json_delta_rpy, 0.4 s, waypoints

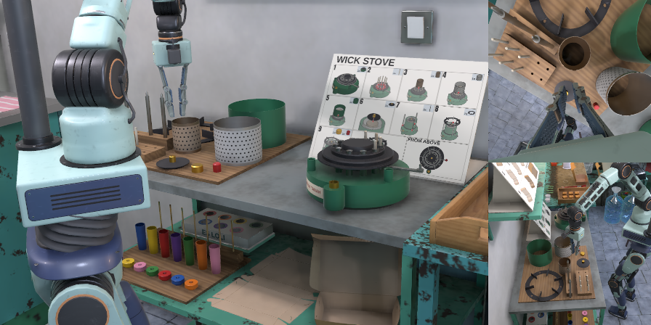R 274 497 1011, 0 -1 -100, 100 -6 0, 17. Base. Camera -43 -1182 1408, 27 91 -31, 95 -30 -5

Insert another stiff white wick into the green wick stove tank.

{"arm": {"position": {"x": -102.2, "y": 107.5, "z": -21.7}, "rotation": {"roll": 0.4, "pitch": 0.0, "yaw": 3.8}}, "base": {"forward": -0.1, "left": 0.0, "turn_left": 0.0}}
